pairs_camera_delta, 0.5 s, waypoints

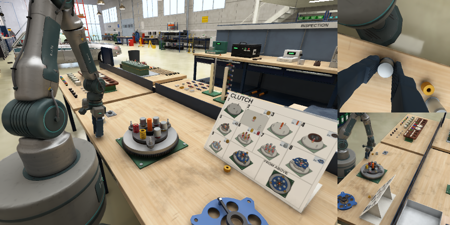R -376 100 919, -9 93 35, -60 -33 73, 31. Base. Camera 494, -1 -91 -42

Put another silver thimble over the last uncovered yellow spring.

position x=+2 y=-6 z=-3 rotation rx=-0.1 ry=+0.0 rz=+0.0 grip=-31 | base forward=+0 left=+0 turn_left=+0.0
